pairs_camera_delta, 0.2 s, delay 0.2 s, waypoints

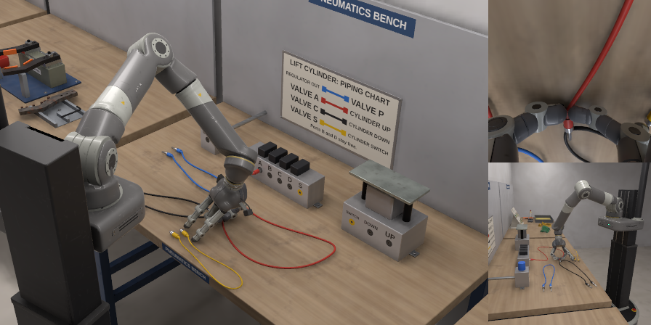R -73 184 2278, -23 69 69, -80 27 -54, 1, tips 0 -16 158, 30 117 163, 0 8 160, -30 106 171. Base. Camera 1401, 0 -84 -54

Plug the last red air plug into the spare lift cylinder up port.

position x=+1 y=+1 z=+3 rotation rx=+0.5 ry=+0.2 rz=-0.4 grip=-1 thumb thumb_x=+0 thumb_y=+10 thumb_z=-6 index index_x=+0 index_y=-8 index_z=+6 middle middle_x=+0 middle_y=-17 middle_z=-10 ring ring_x=+0 ring_y=-10 ring_z=+5 | base forward=+0 left=+0 turn_left=+0.0
